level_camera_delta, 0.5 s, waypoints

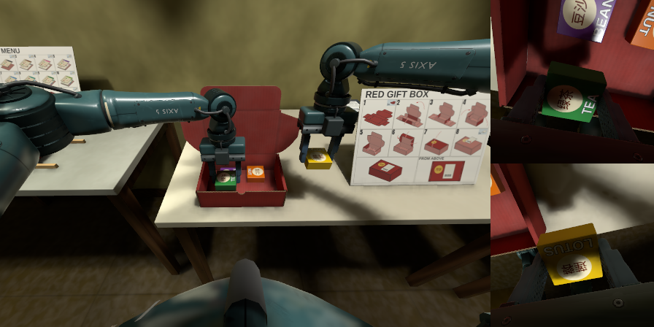R 178 290 347, 0 99 -13, 100 0 1, 57. L -54 377 356, 2 99 -12, 100 -1 1, 57. Base. Head 0 42. Camera 458, 0 67 74, 100 0 0

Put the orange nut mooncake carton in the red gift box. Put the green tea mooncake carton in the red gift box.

R500500500500500500498 L500557506500500500498 B500500500
